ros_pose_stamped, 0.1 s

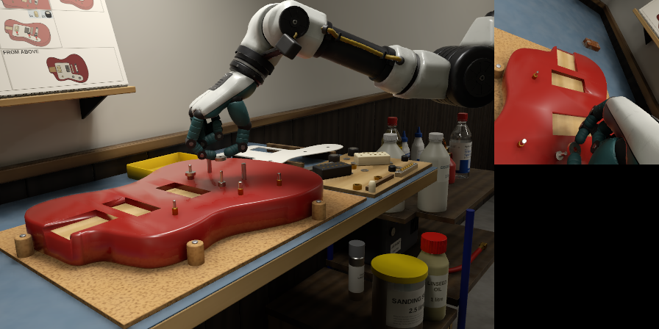R 626 -227 91, -1 0 -100, 100 10 -1, 5, tips 18 32 107, 18 59 108, 6 45 63, -10 43 56, -22 42 51. Base. Camera 736 479 258, -21 -95 -24, -97 22 -4
pose: {position: {x: 0.6260, y: -0.2270, z: 0.0911}, orientation: {x: -0.671, y: -0.741, z: 0.004, w: 0.003}}
gripper: {position: 0.0052}
thumb: {thumb_x: 0.0177, thumb_y: 0.0322, thumb_z: 0.1066}
index: {index_x: 0.0182, index_y: 0.0595, index_z: 0.1078}
middle: {middle_x: 0.0064, middle_y: 0.0454, middle_z: 0.0628}
ring: {ring_x: -0.0100, ring_y: 0.0431, ring_z: 0.0557}
little: {little_x: -0.0220, little_y: 0.0419, little_z: 0.0506}
base: {forward: 0.0000, left: 0.0000, turn_left: 0.000}

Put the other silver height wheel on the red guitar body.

pose: {position: {x: 0.6282, y: -0.2271, z: 0.0852}, orientation: {x: -0.672, y: -0.740, z: 0.002, w: 0.001}}
gripper: {position: 0.0000}
thumb: {thumb_x: 0.0184, thumb_y: 0.0359, thumb_z: 0.1042}
index: {index_x: 0.0192, index_y: 0.0539, index_z: 0.1051}
middle: {middle_x: 0.0065, middle_y: 0.0454, middle_z: 0.0627}
ring: {ring_x: -0.0102, ring_y: 0.0434, ring_z: 0.0556}
little: {little_x: -0.0216, little_y: 0.0419, little_z: 0.0505}
base: {forward: 0.0001, left: 0.0000, turn_left: 0.000}
